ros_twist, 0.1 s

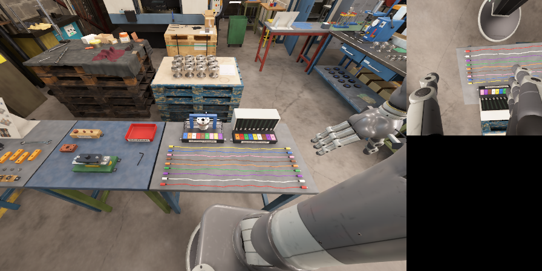R 396 -330 390, 0 0 -100, 0 100 0, 152, tips 0 -92 176, 30 90 178, 0 90 178, -30 90 178. Base. Camera 17 167 841, 63 9 -77, 14 -99 0

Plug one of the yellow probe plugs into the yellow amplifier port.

twist: {linear: {x: 0.000, y: 0.000, z: 0.000}, angular: {x: 0.00, y: 0.00, z: 0.00}}
gripper: {position: 0.152}
thumb: {thumb_x: 0.000, thumb_y: 0.000, thumb_z: 0.000}
index: {index_x: 0.000, index_y: 0.000, index_z: 0.000}
middle: {middle_x: 0.000, middle_y: 0.000, middle_z: 0.000}
ring: {ring_x: 0.000, ring_y: 0.000, ring_z: 0.000}
cmd_vel: {linear: {x: 0.030, y: 0.000}, angular: {z: 0.15}}
